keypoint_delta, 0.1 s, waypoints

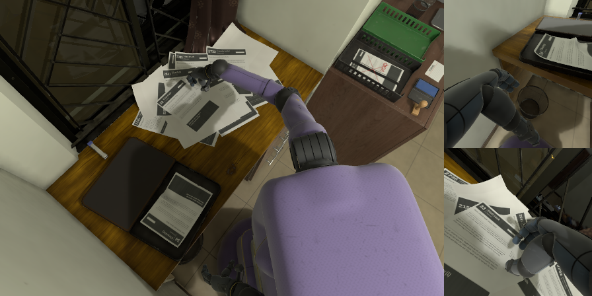R -46 1038 748, -1 100 0, -79 0 61, 32, tips 16 16 106, 26 64 106, 7 64 106. L 55 1103 8, 8 81 59, 94 -25 23, 83, tips 17 11 104, 26 -92 107, 7 -92 107. Camera 1124, 5 92 40, 100 -6 0

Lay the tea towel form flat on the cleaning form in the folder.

R500510501497500501503500495t500500500i500500500m500500500 L500500501500500499500500500
